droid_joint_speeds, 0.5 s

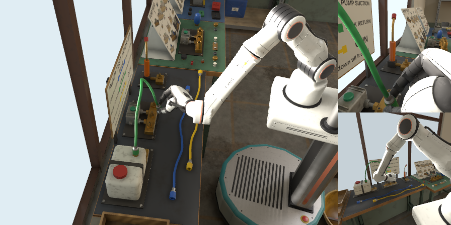R joints -43 41 103 128 -76 23, 652 240 108, 62 -3 -79, 23 -95 21, 5, tips 21 49 176, 23 87 178, 9 64 90, -14 60 80, -31 59 72. Torso joints 573. Camera 352 1202 1115, 18 -67 -72, -95 -30 4

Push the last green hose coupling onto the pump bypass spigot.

[-0.13, -0.15, 0.40, -0.47, 0.28, 0.79, 1.00, 0.000, 0.000, 0.000, 0.000, 0.000, 0.000, 0.000, 0.000, 0.000, 0.000, 0.000, 0.000, 0.000, 0.000, 0.000, 0.000]
